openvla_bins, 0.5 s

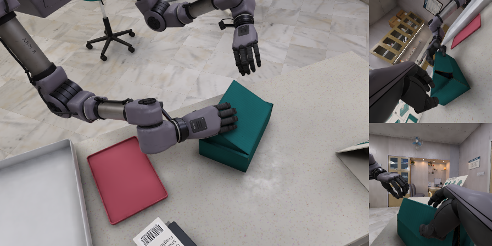R 95 -27 826, 47 -9 88, 83 -29 -48, 55, tips 18 17 124, 24 84 125, 5 89 125, -15 92 121, -37 90 109. L 201 -175 922, 30 89 34, 33 -44 84, 22, tips 15 -28 124, 22 -65 125, 5 -65 125, -12 -66 121, -32 -67 109. Base. Camera 1487, -6 -65 -75

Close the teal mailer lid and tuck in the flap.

118 133 141 131 124 131 177 127 120 128 129 133 128 128 133 128 127 134 129 128 131 127 128 128 128 128 128 128 57 128 128 128 128 128 128 128 128 128 128 128 128 128 128 128 128 128 128
